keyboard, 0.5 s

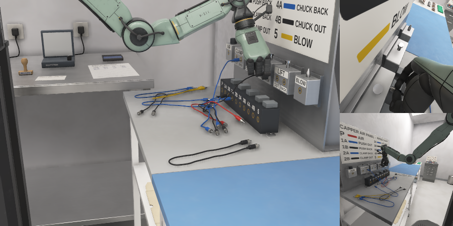R 298 320 1334, 18 93 32, 16 30 -94, 0, tips 21 43 128, 25 67 132, 8 55 75, -14 51 67. Base. Camera 477, 0 32 95, 100 1 0

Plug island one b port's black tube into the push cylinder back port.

> d6 r4 w3
